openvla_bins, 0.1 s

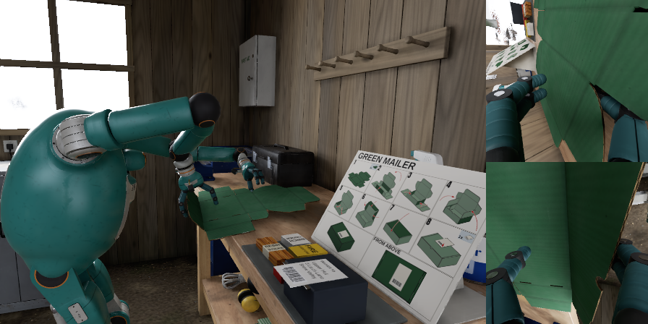R -163 171 1190, 26 89 38, -94 32 -13, 105, tips 0 -62 146, 12 60 147, -12 61 147. L 63 113 1342, 33 62 -71, -20 79 59, 58, tips 0 39 146, 12 -37 147, -12 -37 146. Base. Camera 375, 1 -99 -16

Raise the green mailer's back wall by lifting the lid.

129 128 128 127 128 129 213 128 128 128 128 128 128 128 128 128 128 128 128 128 128 128 117 128 128 128 128 128 128 128 128 128 128 128 128
